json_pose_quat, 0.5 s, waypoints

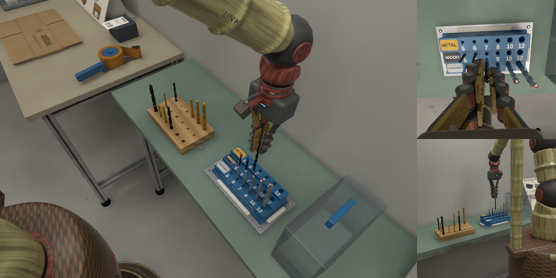R 635 42 1065, 0 0 -100, 23 -97 0, 5. Camera 360 -275 1576, 25 59 -77, 92 -40 -1
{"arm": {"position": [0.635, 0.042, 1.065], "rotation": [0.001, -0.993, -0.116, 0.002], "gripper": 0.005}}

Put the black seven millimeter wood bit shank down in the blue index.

{"arm": {"position": [0.635, 0.042, 1.020], "gripper": 0.000}}
